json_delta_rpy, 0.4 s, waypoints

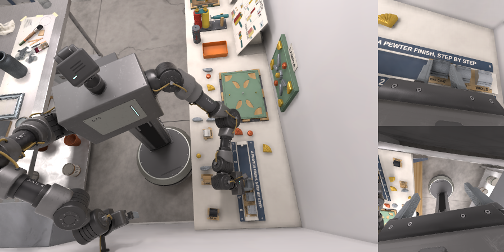R 512 -119 411, 0 0 -100, 0 -100 0, 110. L 565 435 49, 25 66 -70, 94 -35 0, 41. Base. Camera 606 219 1247, -37 4 -93, 39 91 -11

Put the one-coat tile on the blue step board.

{"right": {"position": {"x": -0.1, "y": 0.0, "z": 0.0}}, "left": {"position": {"x": -0.7, "y": 0.7, "z": -6.2}, "grip": 0.27}}
